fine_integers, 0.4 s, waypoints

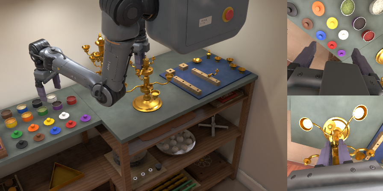R 354 -7 215, -1 0 -100, 49 -87 -1, 20. L 460 400 170, 0 0 -100, 57 -82 0, 94. Base. Camera -722 682 898, 70 -45 -56, -56 -82 -3
35411,-683,21510,-30350,-7904,83,2012,45956,40027,16975,29935,9376,3,9400,0,0,0

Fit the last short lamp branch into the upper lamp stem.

35408,-675,22495,-30272,-8114,65,2597,45954,40026,16958,29935,9376,1,9400,-33,29,1
